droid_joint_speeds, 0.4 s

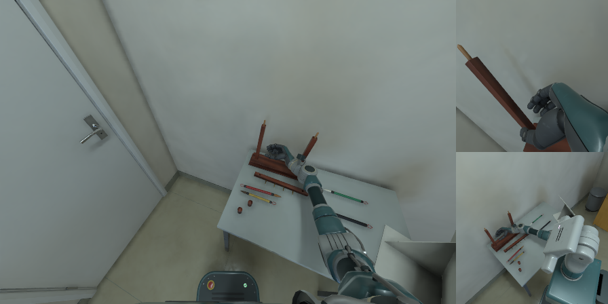R joints 22 25 -10 57 115 -35 -21, 672 -216 127, 37 87 -32, 93 -35 11, 36, tips 15 22 124, 21 72 126, 4 72 126, -13 73 122, -28 75 109. Torso joints 827. Base. Camera 132 -4 745, 66 1 -76, 1 -100 0

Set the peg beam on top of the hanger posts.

[-0.08, 0.59, -0.74, 0.61, -0.81, 0.50, 1.09, 0.62, 0.000, 0.000, 0.000, 0.000, 0.000, 0.000, 0.000, 0.000, 0.000, 0.000, 0.000, 0.000, 0.000, 0.000, 0.000, -0.001, 0.000, 0.000, 0.000]
